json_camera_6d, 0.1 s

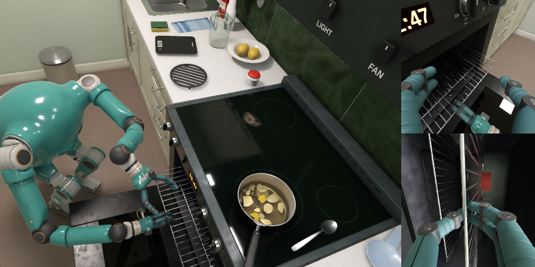R -137 386 1272, 86 -10 50, 29 -70 -65, 0, tips 0 -10 145, 12 8 146, -12 7 146. L -135 245 1053, 66 72 21, -50 63 -59, 104, tips 0 61 146, 12 -60 147, -12 -60 147. Camera 1764, 10 -65 -75
{"right": {"position": [-0.137, 0.386, 1.272], "rotation": [-0.417, -0.706, 0.573, 0.293, -0.701, -0.650], "gripper": 0.000, "thumb": [0.000, -0.010, 0.145], "index": [0.012, 0.008, 0.146], "middle": [-0.012, 0.007, 0.146]}, "left": {"position": [-0.135, 0.245, 1.053], "rotation": [0.558, -0.278, -0.782, -0.504, 0.635, -0.585], "gripper": 0.104, "thumb": [0.000, 0.061, 0.146], "index": [0.012, -0.060, 0.147], "middle": [-0.012, -0.060, 0.147]}}

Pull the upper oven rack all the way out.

{"right": {"position": [-0.178, 0.396, 1.259], "rotation": [-0.416, -0.706, 0.572, 0.293, -0.700, -0.651], "gripper": 0.000, "thumb": [0.000, 0.022, 0.124], "index": [0.012, -0.017, 0.133], "middle": [-0.012, -0.017, 0.132]}, "left": {"position": [-0.135, 0.246, 1.052], "rotation": [0.558, -0.278, -0.782, -0.504, 0.635, -0.585], "gripper": 0.104, "thumb": [0.000, 0.061, 0.146], "index": [0.012, -0.060, 0.147], "middle": [-0.012, -0.060, 0.147]}}
